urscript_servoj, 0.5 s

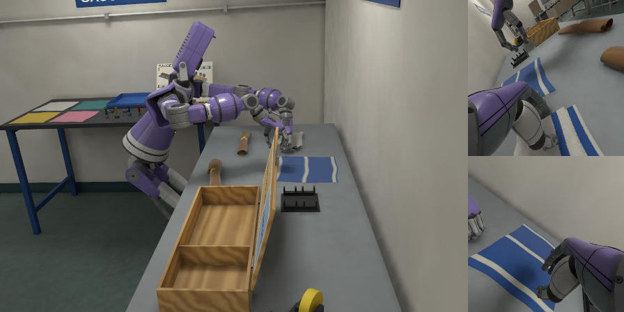R joints 140 72 -104 99 -102 61 -149, 569 -365 983, 0 0 -100, 100 0 0, 30, tips 15 24 124, 21 69 126, 4 70 125, -13 70 122. L joints 113 0 -83 43 108 -65 -54, 602 -116 878, 0 0 -100, 0 100 0, 46, tips 15 -16 124, 21 -77 125, 4 -77 126, -12 -78 122. Torso joints 363. Base. Camera 611 -2105 1628, -12 92 -37, 99 10 -6
servoj([2.4488, 1.2624, -1.8150, 1.7348, -1.7771, 1.0595, -2.6014]) # right
rq_move(174) # right
set_thumb([0.015, 0.024, 0.124]) # right
set_index([0.021, 0.069, 0.126]) # right
set_middle([0.004, 0.070, 0.125]) # right
set_ring([-0.013, 0.070, 0.122]) # right
servoj([1.9701, -0.0047, -1.4439, 0.7476, 1.8921, -1.1364, -0.9498]) # left
rq_move(133) # left
set_thumb([0.015, -0.016, 0.124]) # left
set_index([0.021, -0.077, 0.125]) # left
set_middle([0.004, -0.077, 0.126]) # left
set_ring([-0.012, -0.078, 0.122]) # left
set_torso([0.363])
set_base([0.000, 0.000, 0.0000])

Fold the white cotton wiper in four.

servoj([2.4479, 1.2606, -1.8152, 1.7318, -1.7761, 1.0587, -2.6027]) # right
rq_move(175) # right
set_thumb([0.015, 0.024, 0.125]) # right
set_index([0.021, 0.070, 0.126]) # right
servoj([1.9564, -0.0131, -1.4417, 0.7275, 1.8877, -1.1315, -0.9665]) # left
set_index([0.021, -0.078, 0.125]) # left
